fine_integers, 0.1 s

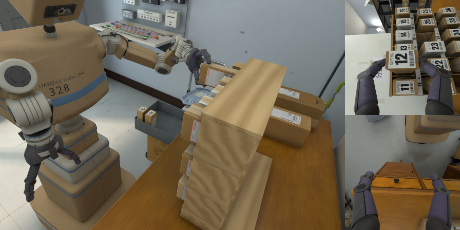R 349 -280 406, 0 0 -100, 0 100 0, 126, tips 0 -74 146, 0 74 147. L 586 165 643, 71 -70 1, 1 0 -100, 60, tips 0 38 145, 0 -39 146. Base. Camera 786 -456 915, -36 73 -58, 86 50 8
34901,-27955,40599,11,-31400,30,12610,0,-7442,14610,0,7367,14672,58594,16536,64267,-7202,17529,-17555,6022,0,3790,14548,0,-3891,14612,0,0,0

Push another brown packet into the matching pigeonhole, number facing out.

34897,-27950,40602,11,-31407,6,12610,0,-7436,14613,0,7361,14675,63287,16455,63747,-7238,17478,-17519,4531,0,492,13488,0,896,12776,-1,0,2
